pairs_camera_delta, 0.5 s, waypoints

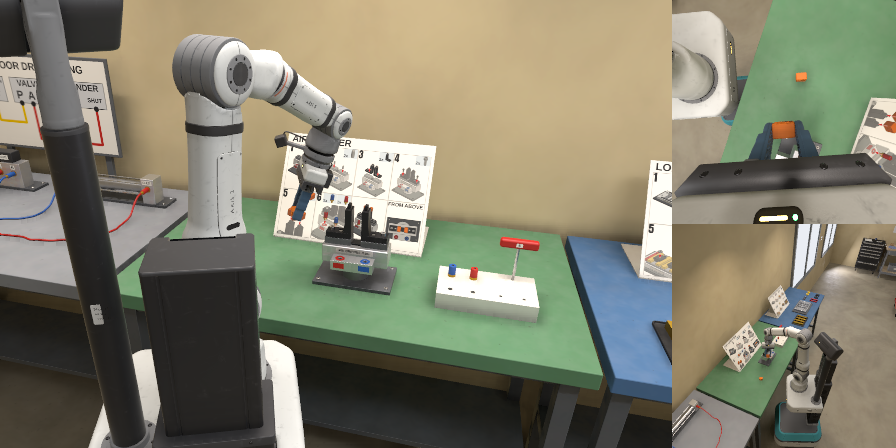R -88 -28 1181, -36 86 36, -16 -43 89, 30. Base. Camera 678, 2 -90 -43

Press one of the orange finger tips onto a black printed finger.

position x=+119 y=-53 z=-2 rotation rx=-0.4 ry=+15.9 rz=+7.2 grip=-29 | base forward=+0 left=+0 turn_left=+0.0
